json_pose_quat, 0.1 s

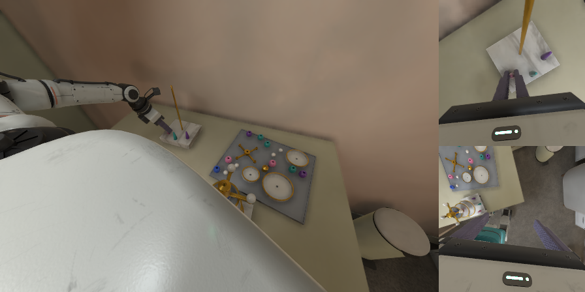R 325 -181 474, 0 0 -100, 0 -100 0, 128. L 338 636 57, 38 2 -93, 4 -100 0, 15. Base. Head 45 49. Camera 125 55 565, 47 46 -75, 70 -71 0
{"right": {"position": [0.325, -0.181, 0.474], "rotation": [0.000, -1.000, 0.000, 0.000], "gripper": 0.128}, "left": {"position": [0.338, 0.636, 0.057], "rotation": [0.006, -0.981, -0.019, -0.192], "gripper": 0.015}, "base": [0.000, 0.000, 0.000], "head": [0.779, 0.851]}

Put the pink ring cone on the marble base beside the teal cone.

{"left": {"position": [0.338, 0.636, 0.052], "gripper": 0.000}}
